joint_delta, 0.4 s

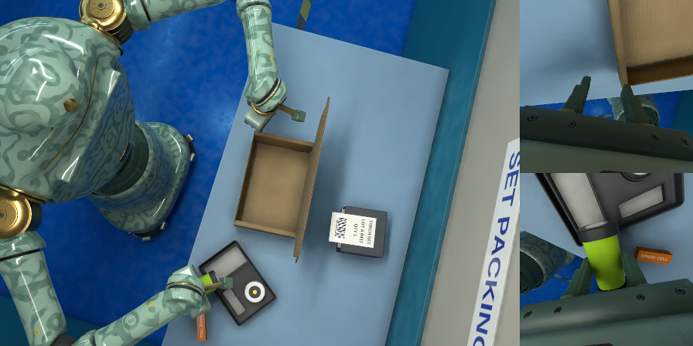R joints 91 53 -77 108 -136 117 -33, 502 -259 79, 0 0 -100, 74 -67 0, 43. L joints 100 45 -81 107 129 -119 87, 504 202 116, 0 0 -100, -27 -96 0, 48. Torso joints 226. Base. Camera 630 -130 1241, -8 17 -98, 93 36 -1

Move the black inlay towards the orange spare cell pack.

R500501501500501499500495 L501499499499501499501500 B496492582
